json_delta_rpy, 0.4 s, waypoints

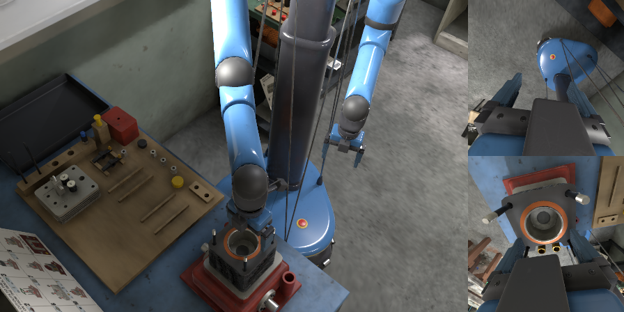R 617 60 1013, -6 2 -100, -38 -92 1, 94. L 161 217 844, 0 0 -100, 0 -100 0, 94. Base. Camera 1190 214 2040, -59 -21 -78, -35 94 2

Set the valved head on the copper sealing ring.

{"right": {"position": {"x": -0.6, "y": -4.6, "z": 63.5}, "rotation": {"roll": 0.0, "pitch": -0.1, "yaw": -0.5}}, "left": {"position": {"x": -0.2, "y": 0.0, "z": 0.1}, "rotation": {"roll": 0.1, "pitch": -0.1, "yaw": 0.0}}, "base": {"forward": 0.1, "left": 0.0, "turn_left": 0.0}}
